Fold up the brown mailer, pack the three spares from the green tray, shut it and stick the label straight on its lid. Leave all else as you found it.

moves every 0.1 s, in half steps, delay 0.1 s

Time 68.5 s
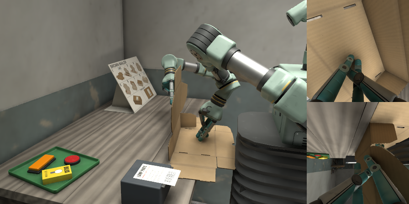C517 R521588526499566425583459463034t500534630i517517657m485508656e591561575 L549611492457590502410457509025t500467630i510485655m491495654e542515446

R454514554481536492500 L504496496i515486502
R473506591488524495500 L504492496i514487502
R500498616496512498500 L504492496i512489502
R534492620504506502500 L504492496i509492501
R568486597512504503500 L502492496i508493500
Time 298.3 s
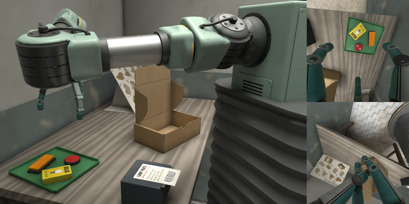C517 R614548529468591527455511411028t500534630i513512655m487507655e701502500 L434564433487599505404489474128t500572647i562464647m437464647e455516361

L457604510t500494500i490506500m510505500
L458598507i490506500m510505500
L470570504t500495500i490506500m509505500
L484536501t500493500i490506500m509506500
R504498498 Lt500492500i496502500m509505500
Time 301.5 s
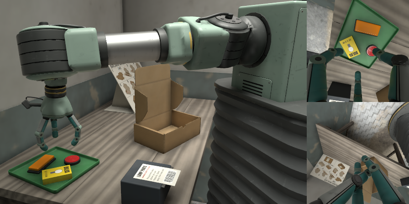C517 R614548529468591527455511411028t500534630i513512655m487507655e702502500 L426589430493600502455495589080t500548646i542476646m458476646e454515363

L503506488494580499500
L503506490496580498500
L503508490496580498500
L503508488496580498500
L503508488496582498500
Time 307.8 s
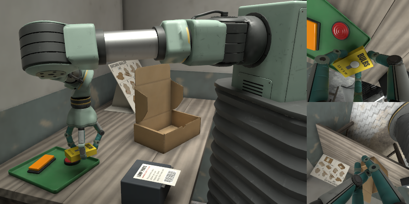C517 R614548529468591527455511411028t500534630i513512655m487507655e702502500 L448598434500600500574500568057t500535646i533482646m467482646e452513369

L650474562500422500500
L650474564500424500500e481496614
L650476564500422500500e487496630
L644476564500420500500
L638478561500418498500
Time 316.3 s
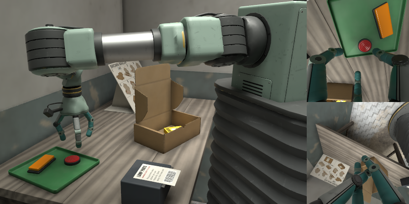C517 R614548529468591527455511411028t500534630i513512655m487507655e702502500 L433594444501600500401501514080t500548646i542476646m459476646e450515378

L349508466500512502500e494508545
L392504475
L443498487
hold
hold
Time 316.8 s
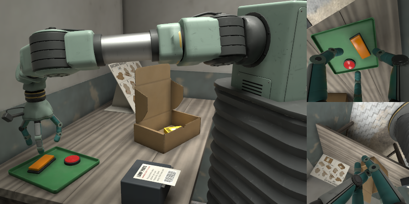C517 R613548529468591527455511411028t500534630i513512655m487507655e702502500 L409596439501600500402501521080t500548646i542476646m459476646e449517384

hold
hold
hold
hold
L504498502
hold
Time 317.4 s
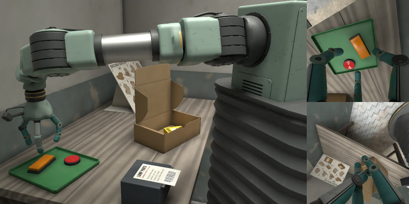C517 R614548529468591527455511411028t500534630i513512655m487507655e702502500 L409596439500600500402500521080t500548646i542476646m459476646e449517384

hold
hold
hold
L498530496
L493562493
L493580493
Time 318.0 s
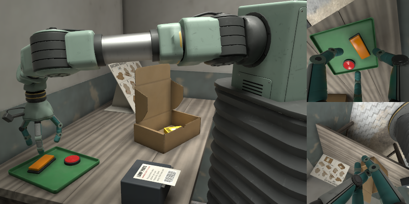C517 R614548528468591527455511411028t500534630i513512655m487507655e702502500 L409598439500600500402500521080t500548646i542476646m459476646e449517384

L498572494
L502546498
hold
hold
hold
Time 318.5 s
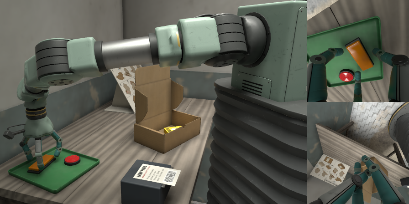C517 R614548529468591527455511411028t500534630i513512655m487507655e702502500 L408610438500600500402500521080t500548646i542476646m459476646e449522388

hold
hold
L502500500
L502504500
L502508500
L502510498
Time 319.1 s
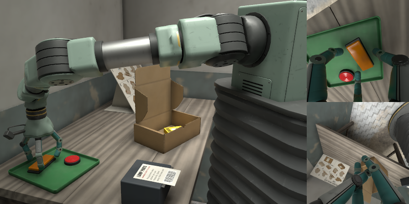C517 R614548529468591527455511411028t500534630i513512655m487507655e702502500 L408610438500600500402500521080t500548646i542476646m459476646e449522388

L502510498
L502510498
L502510500
L502510500
L502508500
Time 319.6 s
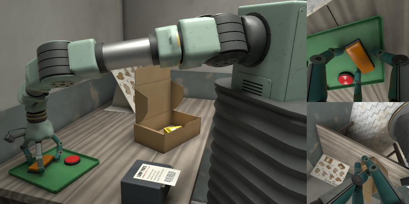C517 R614548529468591527455511411028t500534630i513512655m487507655e702502500 L408613438500600500402500521080t500548646i542476646m459476646e449523389

hold
hold
hold
Lt500492500i493504500m507504500
Lt500488500i489506500m510506500
Lt500488500m510506500
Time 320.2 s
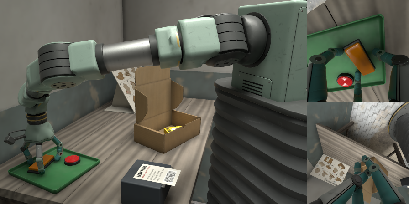C517 R614548529468591527455511411028t500534630i513512655m487507655e702502500 L408614438500600500402500521079t500547646i541476646m459476646e450524390

Lt500489500i490506500m510506500
Lt500499500i490506500m510506500
Lt500502500i490506500m510506500
Lt500496499i497502499m503502499
L502500498t500490498i495504497m505504497
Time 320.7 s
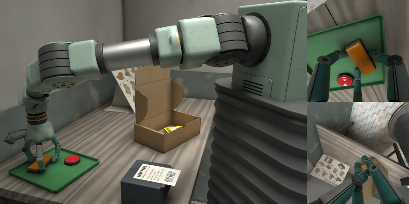C517 R614548529468591527455511411028t500534630i513512655m487507655e702502500 L408614438500600500402500521055t500540647i528483647m471483647e449524390

Lt500486497i492506496m508506496
Lt500487497
Lt500486497i491507497m509507497
hold
Lm507507497
hold
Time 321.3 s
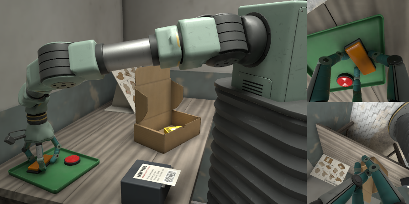C517 R614548529468591527455511411028t500534630i513512655m487507655e702502500 L408614438500600500402500521049t500537647i524482645m476482645e450524390

hold
L504478498
L508458499
L531444505
L561442511502498500500
L602446518500492500500
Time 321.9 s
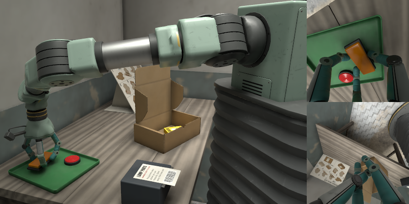C517 R613548529468591527455511411028t500534630i513512655m487507655e702502500 L409610438500600500402500521045t500536647i521482645m478483645e449522388

L630452521500484500500
L650456522500480500500
L656460519500476500500i497508498
L658462515500476498500
L658464513500478498500
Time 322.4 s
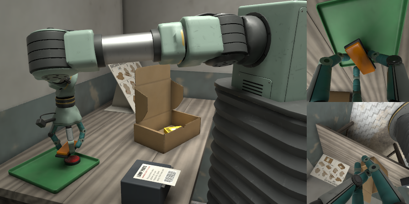C517 R614548528468591527455511411028t500534630i513512655m487507655e702502500 L434601443499600500401499511045t500536647i521482645m478483645e450516378

L658466517500478498500
L657468525500480498500m503508498
L656470537500480498500e491514565
L653474549500480498500e492520591
L648476562500482500500e494524617
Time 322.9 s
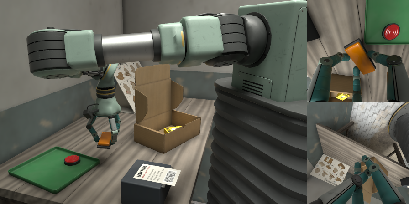C517 R614548528468591527455511411028t500534630i513512655m487507655e702502500 L465594447500600500400500496045t500536647i521483645m478483645e450517381

L642480568500482500500e501530636
L639482577500484500500
L635484583500484500500
L632486591500484498500
L625488600500482498500
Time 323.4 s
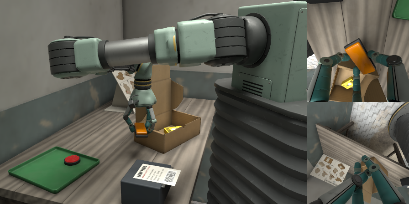C517 R614548529468591527455511411028t500534630i513512655m487507655e702503500 L494590462499600500401499484045t500536647i521483645m478483645e450523408

L610492611500480498500
L586494619502478500500
L524500616502484500500
L464506601i498509498m503509498
L441506567
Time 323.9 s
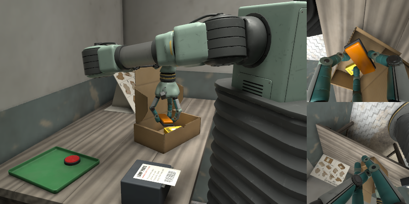C517 R614548529468591527455511411028t500534630i513512655m487507655e702502500 L515589485500600500405500470045t500536647i521483645m478483645e462528438

hold
hold
Li496507498m504507498
hold
hold
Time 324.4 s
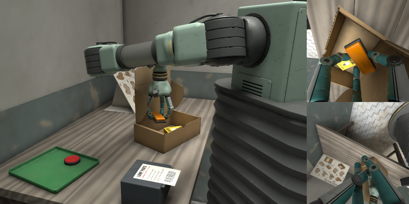C517 R614548528468591527455511411028t500534630i513512655m487507655e702502500 L508590493500600500405500469045t500536647i522483645m478483645e462528439

hold
hold
L498498496
hold
hold
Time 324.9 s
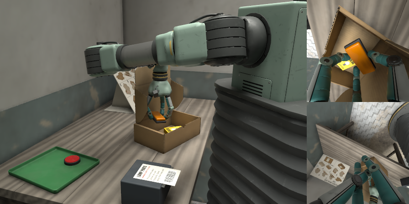C517 R614548529468591527455511411028t500534630i513512655m487507655e702502500 L508591493500600500405500469045t500536647i521483645m478483645e462528439

hold
L500524496
L500550496
L500572496
L502578498
L502576498
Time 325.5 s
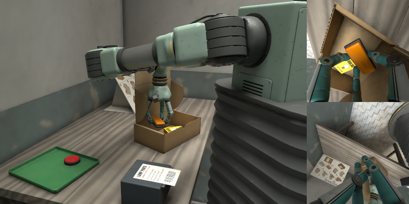C517 R614548529468591527455511411028t500534630i513512655m487507655e702502500 L507597493500600500405500469045t500536647i521483645m478483645e463531439

L502570498e514536503
L500556496
L500540496
L500530498
L500524498
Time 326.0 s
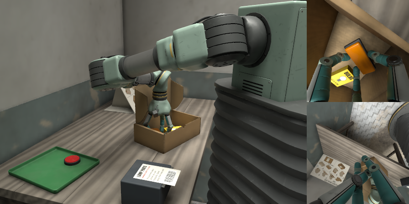C517 R614548529468591527455511411028t500534630i513512655m487507655e702502500 L508611493500600500405500469045t500536647i521483645m478483645e465539438

L500516498
hold
hold
L500498498
hold
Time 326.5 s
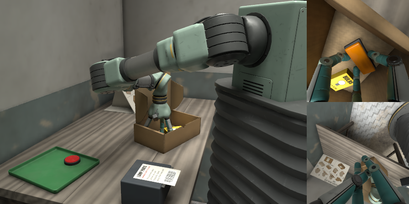C517 R614548529468591527455511411028t500534630i513512655m487507655e702502500 L508614493500600500405500469045t500536647i521483645m479483645e465540438

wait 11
Lt500489497i497505498m503505498
Lt500496498i504502500m496502500
Lt500504500i512497502m488497502
Lt500507500i515495502m485495502
Lt500507500i516495502m484495502
Lm491497500
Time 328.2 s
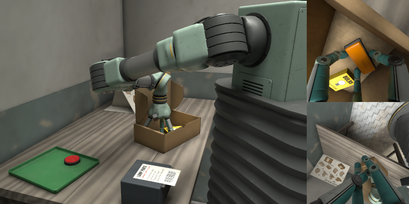C517 R614548529468591527455511411028t500534630i513512655m487507655e702502500 L508614493500600500405500469062t500541647i532480646m468480646e465540438

Lt500501500i504499500m497500500
hold
Li499501500
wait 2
L502474500
L506448501
L512412503
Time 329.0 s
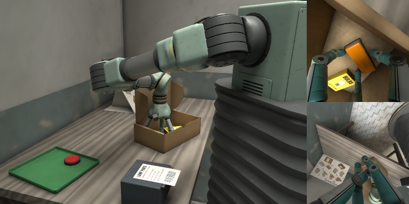C517 R614548529468591527455511411028t500534630i513512655m487507655e702502500 L508613493500600500405500469070t500543646i537478647m463479646e465540438

L518388500
L522366500500504500500
L522354498498510500500
L518348495498522500500
L511344487498532500500
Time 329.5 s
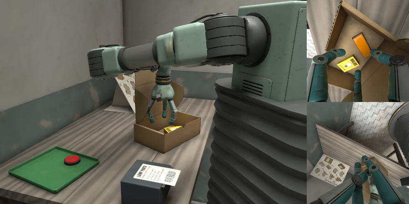C517 R614548529468591527455511411028t500534630i513512655m487507655e702502500 L511591494500600501404500471070t500543646i537479647m463479646e463528441

L492348475500544500500
L468356458500550500500
L435384439500556500500
L409414425500558500500
L387452415498558500500
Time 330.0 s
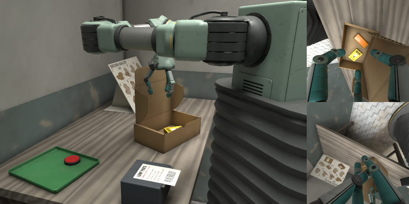C517 R614548529468591527455511411028t500534630i513512655m487507655e702502500 L507560487500600501400500504070t500543646i537479647m463479646e457506433

L376482412498556500500
L370514414498556500500
L373536420500556500500
L376558428500554500500
L380572434500552500500
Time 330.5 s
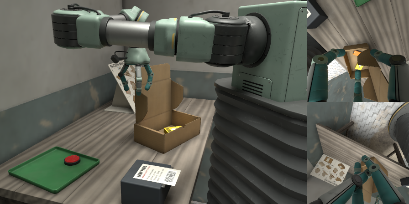C517 R614548529468591527455511411028t500534630i513512655m487507655e702502500 L484558472500600500408500539070t500543646i537479647m463479646e450504410

L383584440500550500500
L383588444500548502500
L383588446500544502500
L383586444500542502500
L381582444500540502500
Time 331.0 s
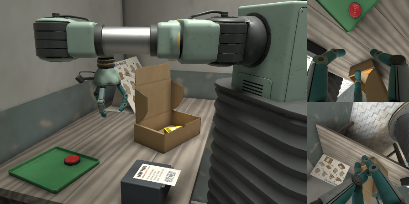C517 R614548529468591527455511411028t500534630i513512655m487507655e702502500 L459575460501600500427501569070t500543646i537479647m463479646e448510390

L379580442502538502500
L377578444502532502500
L381572446502524502500
L414550461500516502500
hold
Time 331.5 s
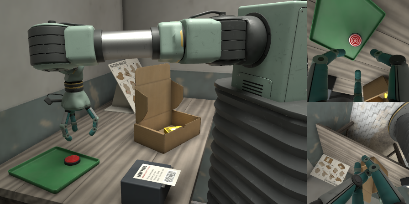C517 R614548528468591527455511411028t500534630i513512655m487507655e702502500 L434592449501600500446500584070t500543646i537479647m463479646e449514382

hold
L502496498
hold
hold
hold
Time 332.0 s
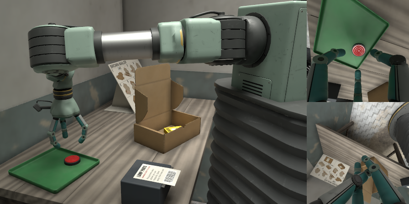C517 R614548529468591527455511411028t500534630i513512655m487507655e702502500 L428596446500600500450500586070t500543646i537479647m463479646e449515382

hold
L504496500
hold
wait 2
L504530502
L506562503e497512530
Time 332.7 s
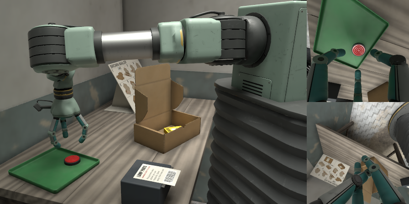C517 R614548529468591527455511411028t500534630i513512655m487507655e702502500 L428596446500600500450500586070t500543646i537479647m463479646e449515382

L506582503
L504572502
L502546500
hold
hold
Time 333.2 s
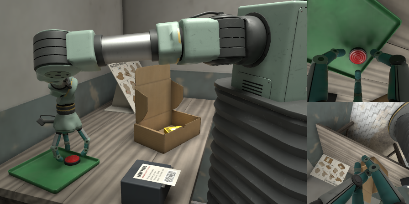C517 R614548529468591527455511411028t500534630i513512655m487507655e702502500 L429609447500600500450500586070t500543646i537479647m463479646e449517387

hold
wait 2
L502498500
L502504500
L502508498
L502510498
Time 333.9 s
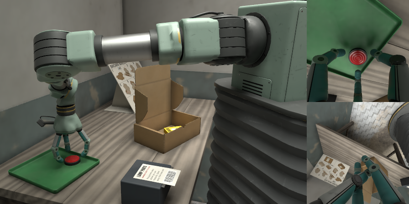C517 R614548529468591527455511411028t500534630i513512655m487507655e702502500 L429610447500600500450500586070t500543646i537479647m463479646e449518387

L502510498
L502510500
L502512500
L502512500
L502510498
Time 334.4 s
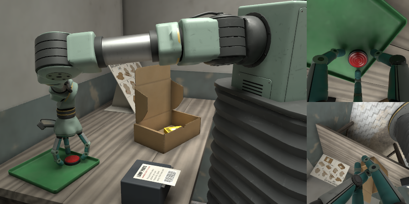C517 R614548529468591527455511411028t500534630i513512655m487507655e702502500 L429613447500600500449500586070t500543646i537479647m463479646e449519388

L502504498
hold
hold
Lt500492500i493504500m507504500
Lt500488500i489506500m510506500
Lt500488500m510506500
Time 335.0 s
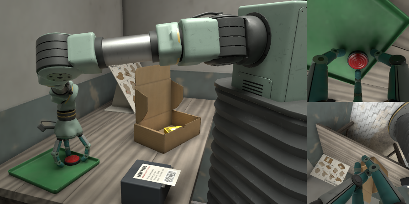C517 R614548529468591527455511411028t500534630i513512655m487507655e702502500 L429614447500600500450500586068t500542647i537479647m464479646e449519389

Lt500488500i489506500m510506500
Lt500499500i498501500m501501500
Lt500496498i494503498m506504498
Lt500493497i490506496m511507496
Lt500490496i487507495m514508495
hold
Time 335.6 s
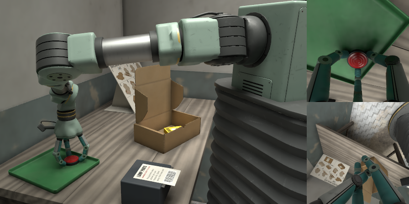C517 R614548529468591527455511411028t500534630i513512655m487507655e702502500 L429614447500600500450500586049t500532646i528484646m471483647e449519389

hold
L502476498m512507496
L506456500500502500500
L533436505500512500500
L565432513500526500500
L606432519500544500500
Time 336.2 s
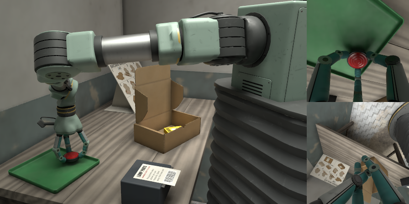C517 R614548529468591527455511411028t500534630i513512655m487507655e702502500 L430609447500600500451500587049t500532646i528484646m471483647e449518387

L632434523500556500500
L649436526500564500500
L655436525500566500500
L657438525500568498500e495488539
L657440525500568498500e495484557
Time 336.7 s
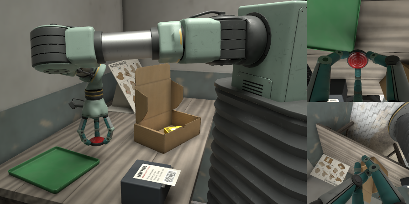C517 R614548529468591527455511411028t500534630i513512655m487507655e702502500 L455596452500600500486500599049t500532646i528484646m471483647e449515385

L657444527500568498500
L655448533500568500500
L656456541500570500500m513508495
L655462549500572500500
L651472560498576498500
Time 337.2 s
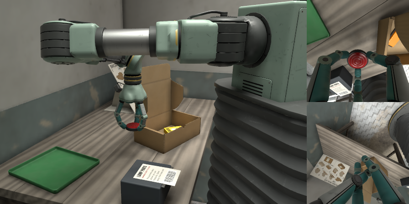C517 R614548529468591527455511411028t500534630i513512655m487507655e702502500 L487585458499600500534500594049t500532646i528484646m471483647e449512401

L644482572498578498500e547488679
L628500592500580498500e565486675
L605518608500582498500e574494662
L573538626502582498500
L543550629500576498500
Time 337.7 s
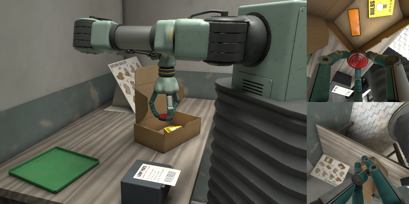C517 R614548529468591527455511411028t500534630i513512655m487507655e702502500 L515583475500600500579501562049t500532646i528484646m471484646e458509436

L518542595502552500500
L504524552502528500500
hold
hold
hold
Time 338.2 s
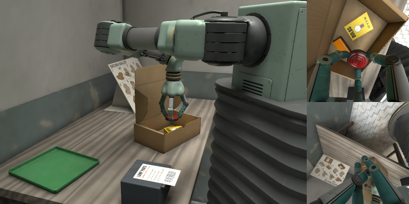C517 R614548529468591527455511411028t500534630i513512655m487507655e702502500 L520591492500600499595501531049t500532646i528484646m471484646e468511450

hold
L500498498
hold
L498498496
hold
